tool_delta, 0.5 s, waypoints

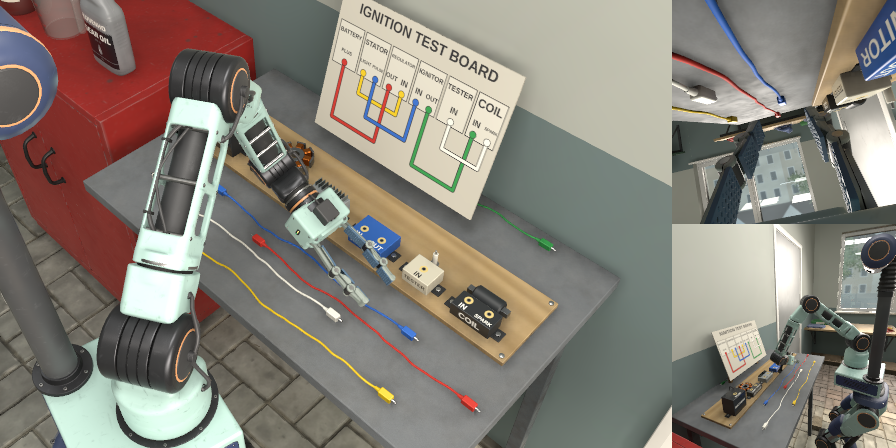R 67 1063 830, 64 44 -63, 71 0 71, 56. Base. Camera 1123, 0 74 68, 100 0 0

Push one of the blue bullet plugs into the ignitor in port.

R500500513500501500468
